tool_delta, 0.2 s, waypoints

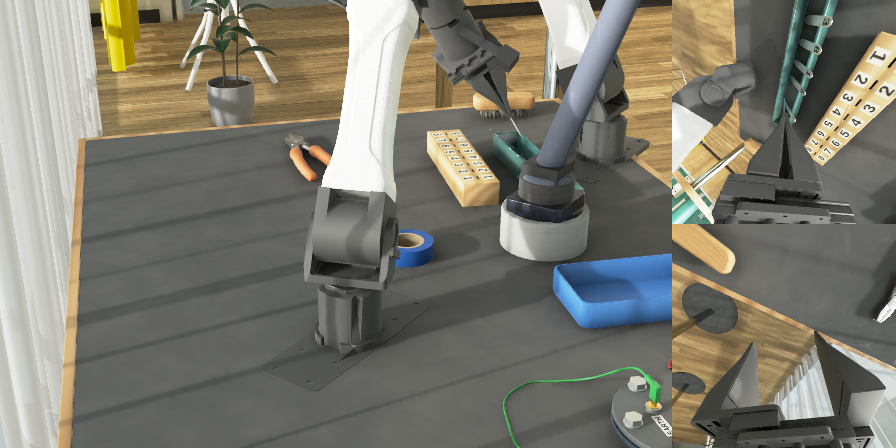R 92 397 1562, 1 100 -2, -65 0 -76, 75. L 218 434 1307, 49 85 21, -83 52 -18, 0. Camera 525, -1 42 91, 100 2 0

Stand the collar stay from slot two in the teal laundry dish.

L500501502500500500500
